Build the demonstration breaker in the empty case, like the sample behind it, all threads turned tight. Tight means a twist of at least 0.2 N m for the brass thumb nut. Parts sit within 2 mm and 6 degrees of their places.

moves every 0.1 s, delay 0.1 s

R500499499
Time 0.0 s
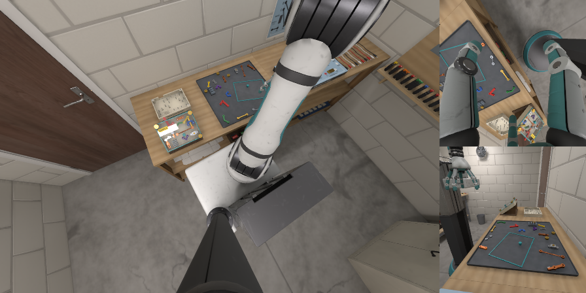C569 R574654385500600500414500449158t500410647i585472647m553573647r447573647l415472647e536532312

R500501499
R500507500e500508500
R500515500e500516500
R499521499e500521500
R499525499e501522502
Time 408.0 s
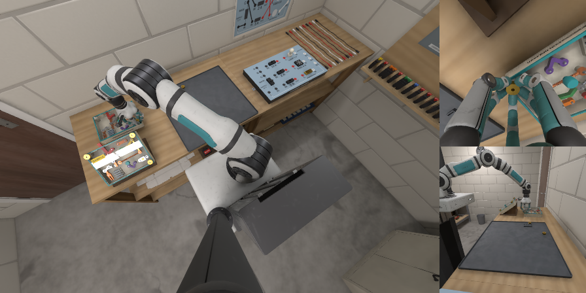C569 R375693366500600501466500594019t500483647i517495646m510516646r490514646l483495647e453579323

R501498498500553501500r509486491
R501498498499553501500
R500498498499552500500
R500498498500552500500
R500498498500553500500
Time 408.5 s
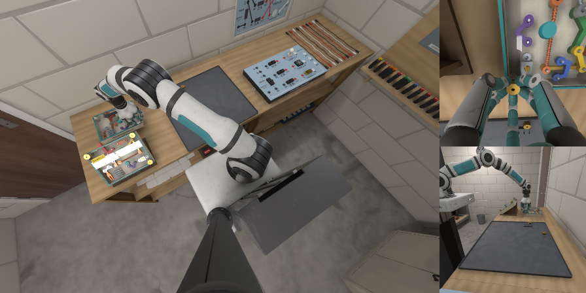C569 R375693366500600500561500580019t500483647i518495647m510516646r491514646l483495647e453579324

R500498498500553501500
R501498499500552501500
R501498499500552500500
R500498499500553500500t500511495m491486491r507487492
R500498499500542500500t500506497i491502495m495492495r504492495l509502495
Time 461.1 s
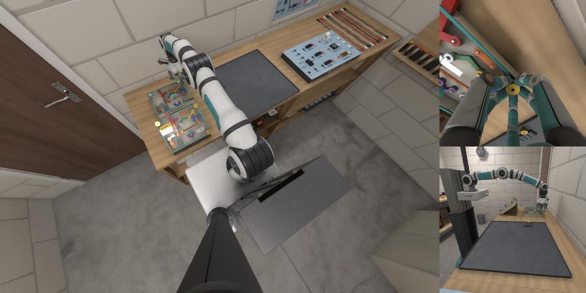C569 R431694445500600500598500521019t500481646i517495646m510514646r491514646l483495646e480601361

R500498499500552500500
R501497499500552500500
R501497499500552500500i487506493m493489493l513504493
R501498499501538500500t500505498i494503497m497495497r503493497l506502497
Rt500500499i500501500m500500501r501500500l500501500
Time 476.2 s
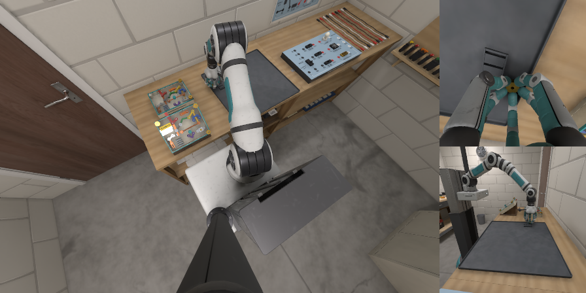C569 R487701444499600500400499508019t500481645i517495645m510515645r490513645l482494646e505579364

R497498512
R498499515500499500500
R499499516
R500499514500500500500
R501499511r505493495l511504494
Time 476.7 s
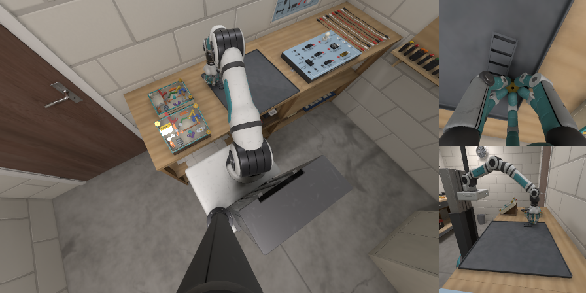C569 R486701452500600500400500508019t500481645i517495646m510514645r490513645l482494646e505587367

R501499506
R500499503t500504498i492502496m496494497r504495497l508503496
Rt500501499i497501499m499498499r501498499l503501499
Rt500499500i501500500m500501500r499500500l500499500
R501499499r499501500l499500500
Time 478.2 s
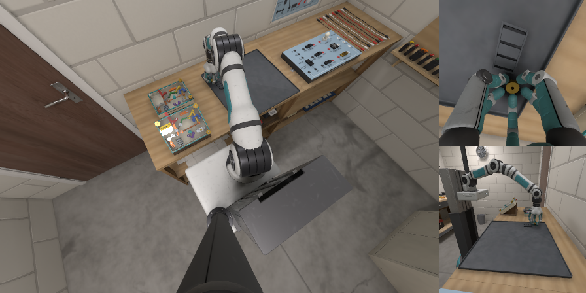C569 R486702455500600500400500508032t500475646i523493646m514520646r486519646l476492646e505589368

R501502499
R501501499
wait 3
Rt500503500i497500500m499498500r502498500l503501500
Rt500505500i496501500m498497500r503497500l504501500
Ri496501500l504501500
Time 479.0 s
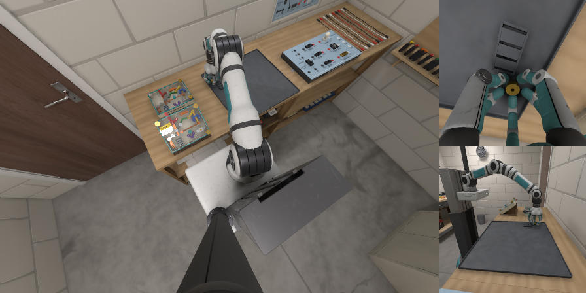C569 R486703455500600500400500508032t500476646i523493646m514520646r486519646l477492646e505590368

Rt500505500i496501500m498497500r502496500l505502500
Rt500505500i496501500m498497500r502496500l505502500
Rt500505500i496501500m498497500r502496500l505502500
Rt500500499i495502500m497496500r503496500l505502500
Rt500503498i496501498m498497498r503497498l504501498
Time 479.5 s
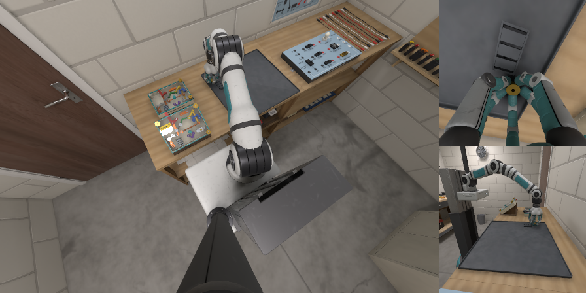C569 R486703455500600500400500508022t500482647i519494647m512517647r489515647l482494647e505590368

R500500499t500507496i491503494m494492495r506492494l509503494
Rt500511495i486505491m491488492r509488491l515505491
R500496499t500511494i486505491m491488492l515505491
R501490499t500510495i486504492l514505492
R499483499r508488492
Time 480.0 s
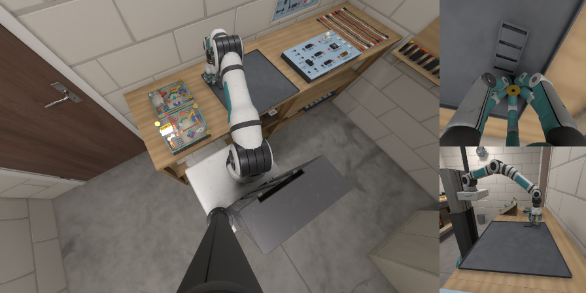C569 R486702455500600500400500508019t500483646i517495646m512515646r490514646l484494646e505589367

R497476498500498500500
R489475497500492500500l513506492
R479479495500484500500
R469486493500475500500
R461491492500467500500
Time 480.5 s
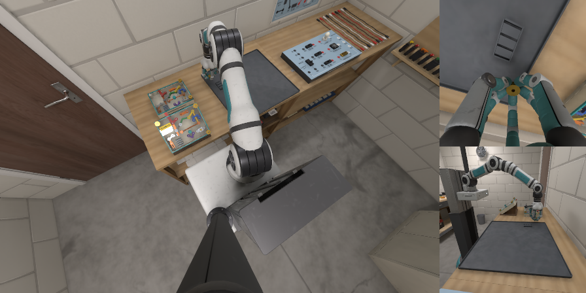C569 R479692453500600500400500490019t500483646i517495646m512515646r490514646l484494646e501583365

R457494492500461500500
R457496491500457500500
R459496491500456500500
R460497491500456500500
R459497491500457501500
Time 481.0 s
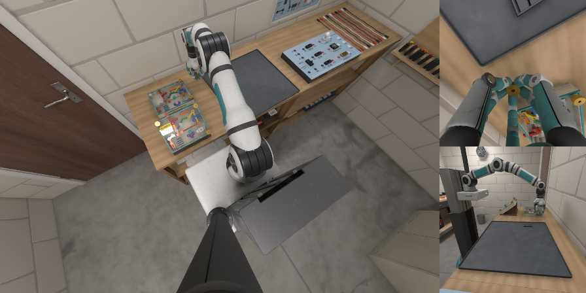C569 R456689449501600500436500424019t500483646i517495646m512515646r490514646l484494646e490587362

R459496491500458501500
R461497492500461501500
R463497493501466501500
R468497493501473500500
R475497494500480500500i486502493m490489492r509488492
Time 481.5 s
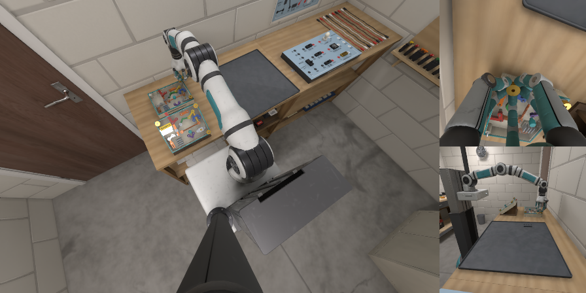C569 R434688445500600500502500400019t500483646i517495646m512515646r490514646l484494646e481595360

R482498496500487501500
R490499497500493501500
R497498498500497500500
R501498499500499500500
hold
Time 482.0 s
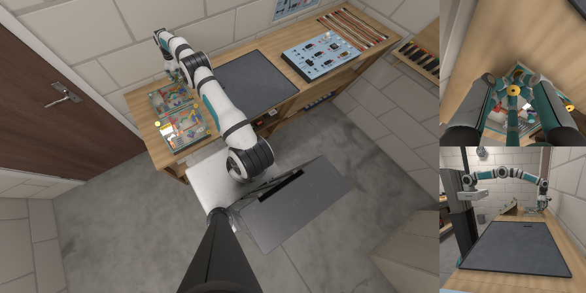C569 R427688444500600500520500402019t500483646i517494646m511515646r490514646l484494646e478599359

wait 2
R501499499
hold
B500507500
R502499499 B500520500
B500534500
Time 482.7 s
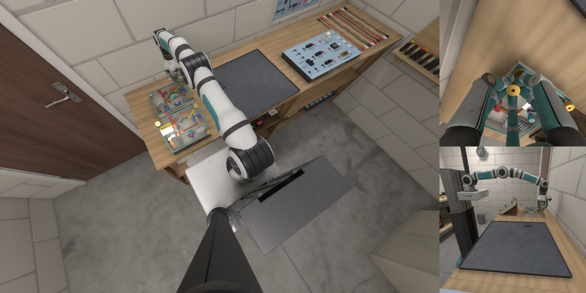C569 R426688443500600500520500402019t500483646i517494646m511515646r490514646l484494646e477599358

B500546500
B500554500
B500558500
B500558500
B500555500
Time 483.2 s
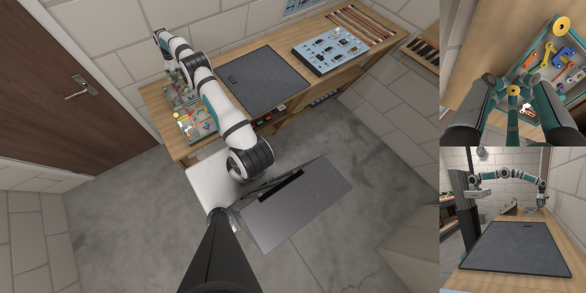C569 R427688444500600500520500402019t500483646i517494646m511515646r490514646l484494646e478599359

B500548500
B500538500
Ri487504492l513507492 B500525500
B500512500
hold
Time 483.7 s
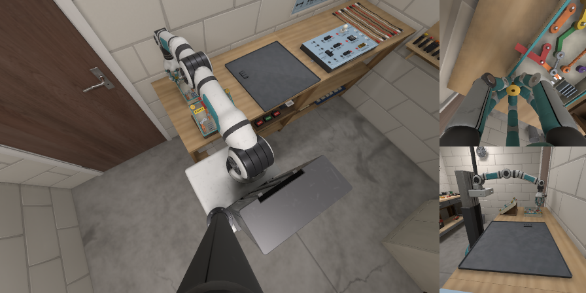C569 R428687444500600500520500402019t500483646i517495646m511515646r490514646l484495646e480599360

hold
hold
Ri487503493r508487491
hold
hold
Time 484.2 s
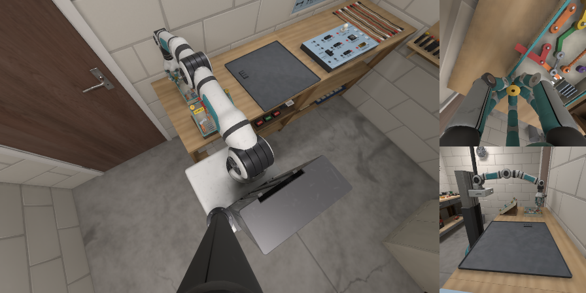C569 R426688444500600500520500402019t500483646i517495646m511515646r490514646l484495646e478599359

hold
R502501499
R501503500
R501503500
R501501500
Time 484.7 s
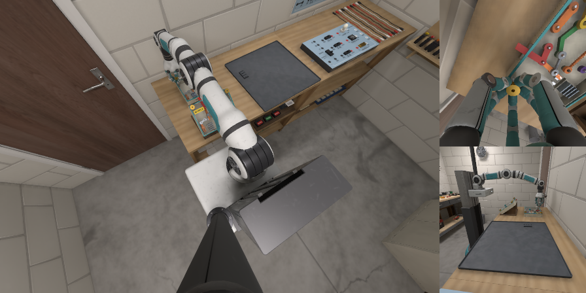C569 R426689444500600500520500402019t500483646i517495646m511515646r490514646l484495646e478601359

R501500499
R501501499
hold
R502500499
hold
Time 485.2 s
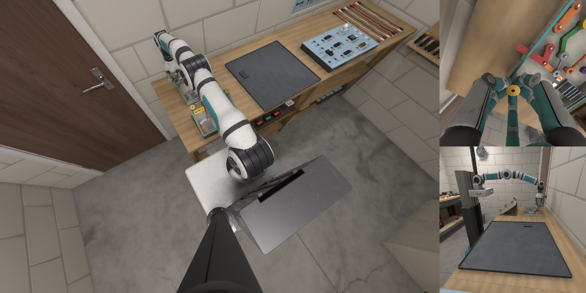C569 R426690444500600500520500402019t500483646i517495646m511515646r490514646l484495646e478601359

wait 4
R502499499
hold
R502498499t500509496i487503494m490488491r508487492
R502498499
hold
hold
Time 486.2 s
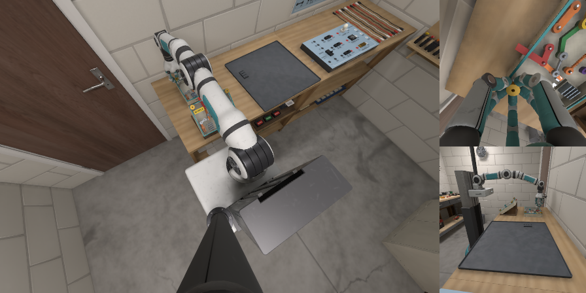C569 R427690444500600500520500402019t500483646i517494646m511515646r490514646l484495646e478601360

R502500499
R502501498
R502502498
R502503499
R502504499
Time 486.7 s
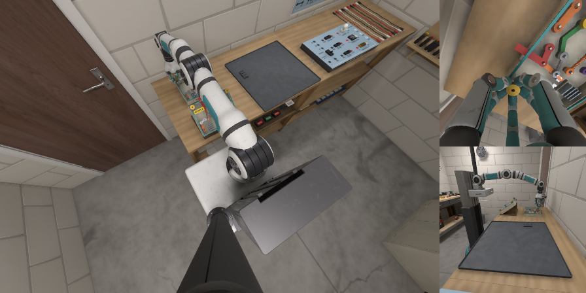C569 R427691444500600500520500402019t500483646i517494646m511515646r490514646l484495646e478601360

R502504499
R501505499
R501506499
hold
hold
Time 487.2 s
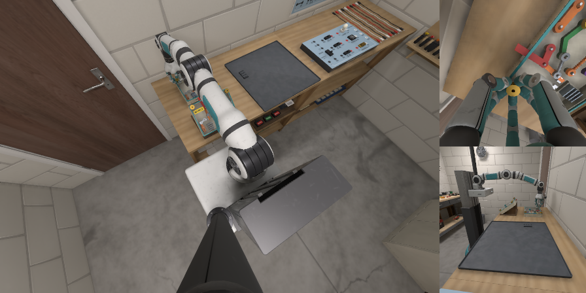C569 R426692444500600500520500402019t500483646i517494646m511515645r490514646l484495646e478602360

R501499499
hold
hold
R502500499
hold
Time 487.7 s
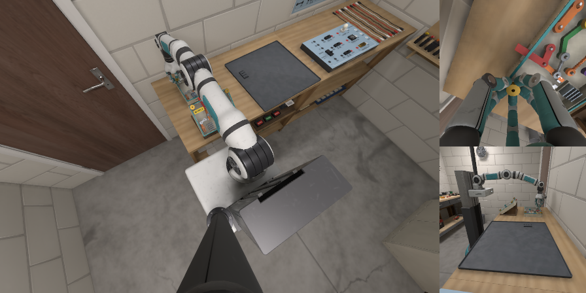C569 R427691444500600500520500402019t500483646i517494646m511515645r490514646l484495646e478602360

hold
R502498499t500509495i486503492m489489492r508488492
R502496498
R501495499
R501495499
hold
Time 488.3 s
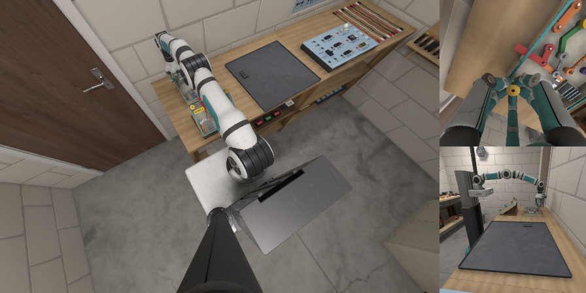C569 R427690444500600500520500402019t500483646i517494646m511516646r489514646l484495646e478600359

R502497499
hold
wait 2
R501499499
R501501499
R500502499
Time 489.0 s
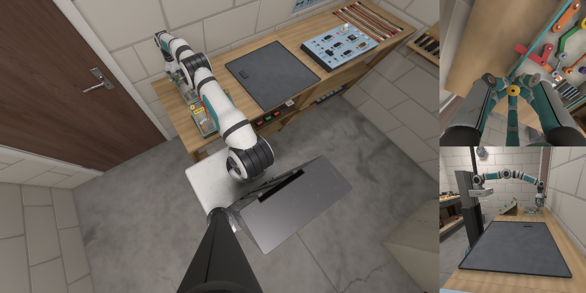C569 R427690444500600500520500402019t500483646i517494646m511516646r489514646l484495646e478600359

R501503499
R501504498
R502504498
R502504499
R502506499
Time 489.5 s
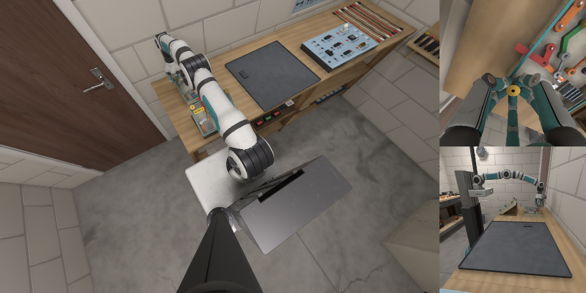C569 R426692444500600500520500402019t500483646i517495646m511516646r489514646l484495646e478601360

R502507498
hold
Rm491489492
hold
hold
R502502498499521500500
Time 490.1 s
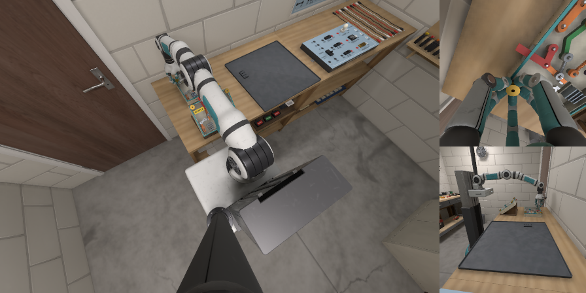C569 R426693444500600501520501402019t500483646i517494646m511515645r489514646l483494646e478602360

R502502498499543500500
R502501498500551500500
R502501498500552500500
R502502498499552500500
R502501498499552500500
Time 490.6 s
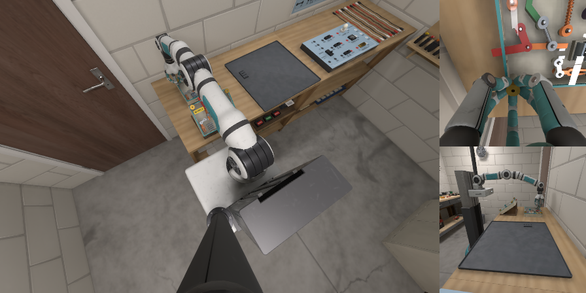C569 R426693444500600501437500423019t500483646i517494646m511515645r490514646l483495646e478602360

R502501498499552500500
R502501498499552500500
R501501498500552500500
R501501498500552500500
R501501498500552500500
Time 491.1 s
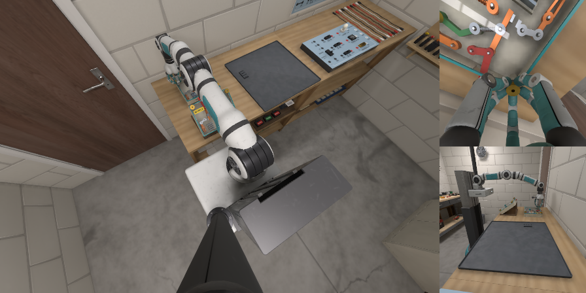C569 R426693444500600501400500509019t500483646i517494646m511515645r490514646l483495646e478602360

R501501498499552500500
R501501498499552501500
R501501499500552501500
R501501499500552500500
R501501499500552500500
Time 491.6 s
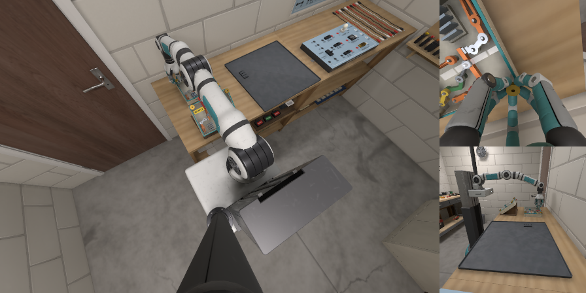C569 R426693444500600500451500587019t500483646i517494646m511515645r490514646l483495646e478603360

R501501499500552500500
R501501499500552500500
R501501499500552501500
R502501499500552501500
R502501499500552500500
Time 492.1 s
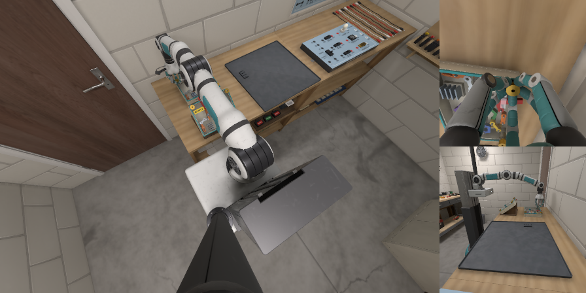C569 R426693444500600500545500590019t500483646i517494646m511515645r490514646l483495646e478602360

R502501499500552500500
R502501499500552500500
R502501499500553500500
R502501499500552500500
R502501499500552500500t500510495i487504493m490490493r507487492
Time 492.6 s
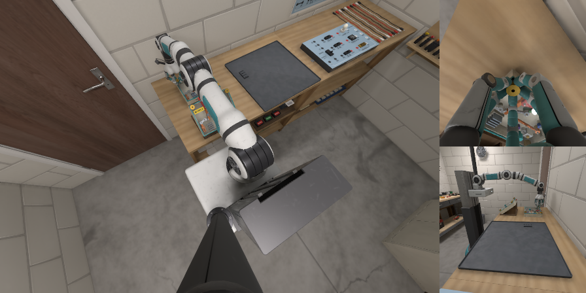C569 R426693444500600500599500514019t500483646i517494646m511515645r490514646l483495646e478602360

R502501499500552500500
R502501499500552500500
R503501499500552500500t500509495i488504493
R503501498500538500500t500504498i494502497m495495497r504494497l506503497
Rt500499500i500499500m500499500r501500500l501500500
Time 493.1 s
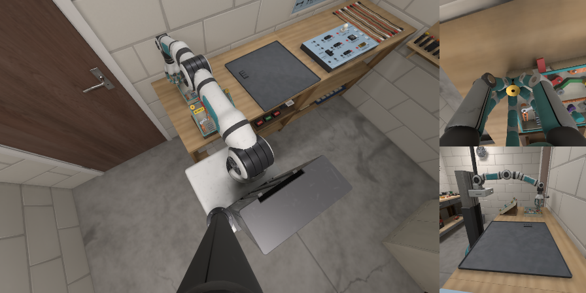C569 R426693444500600501573501431020t500483646i517494646m511516646r489514646l483495646e478602360

R502501498499489499500m500501500r500501500l499500500
R502500499499465499500i501500500m500501500r499501500
R502500498500452500500t500500499m500501500l499501500
R502499498500448500500t500499500i501500500m501501500r499501500l499501500
R502498498500447500500t500494500i504498500m503504500r497504500l495499500
